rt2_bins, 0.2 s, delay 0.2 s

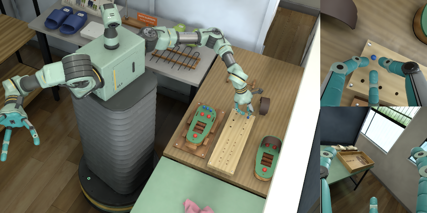R 206 -621 1342, 77 -63 -7, -64 -77 -1, 142, tips 0 -82 147, 71 41 147, -71 41 147. L 570 421 887, 36 14 -92, 89 -35 30, 22, tips 0 19 147, 16 -9 147, -16 -9 147. Base. Camera 964 -829 2268, -41 52 -75, 76 65 4

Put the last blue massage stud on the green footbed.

0 128 128 128 128 128 128 0 128 128 128 128 128 128 128 128 128 131 130 123 119 151 127 217 128 128 128 128 128 128 128 128 128 128 128 128
